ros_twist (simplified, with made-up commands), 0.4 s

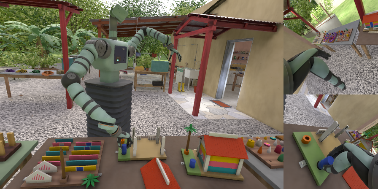R 345 -406 765, 0 3 -100, 65 76 3, 23, tips 12 21 104, 18 56 106, 3 56 105. L 435 353 1231, 0 0 -100, -100 0 0, 81, tips 13 10 103, 18 -89 104, 3 -90 105. Base. Camera 679 -1042 1280, -35 90 -27, 92 38 6

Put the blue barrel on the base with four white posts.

right_twist: {linear: {x: -0.001, y: -0.001, z: -0.019}, angular: {x: 0.00, y: 0.00, z: 0.00}}
right_gripper: {position: 0.008}
right_thumb: {thumb_x: 0.000, thumb_y: 0.000, thumb_z: 0.000}
right_index: {index_x: 0.000, index_y: 0.000, index_z: 0.000}
right_middle: {middle_x: 0.000, middle_y: 0.000, middle_z: 0.000}
left_twist: {linear: {x: 0.000, y: 0.000, z: 0.000}, angular: {x: 0.00, y: 0.00, z: 0.00}}
left_gripper: {position: 0.081}
left_thumb: {thumb_x: 0.000, thumb_y: 0.000, thumb_z: 0.000}
left_index: {index_x: 0.000, index_y: 0.000, index_z: 0.000}
left_middle: {middle_x: 0.000, middle_y: 0.000, middle_z: 0.000}
cmd_vel: {linear: {x: 0.000, y: 0.000}, angular: {z: 0.000}}
